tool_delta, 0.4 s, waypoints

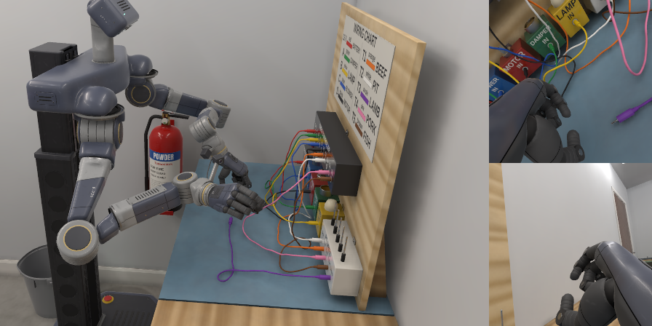R 84 545 941, 91 32 -26, 3 -69 -72, 11, tips 18 28 106, 18 65 108, 6 43 74, -10 40 66, -21 39 60. L 13 710 1323, 0 100 0, -100 0 9, 10, tips 17 -29 107, 18 -65 108, 6 -43 74, -10 -40 66, -21 -39 59. Base. Camera 786, 3 41 91, 100 -7 0

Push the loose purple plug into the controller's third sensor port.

R492513505498499501501t500500500i500500500m500500501r500500500l500500500 L500501510500500497499t500501501i500501500m500500500r500500500l500500499 B500500500
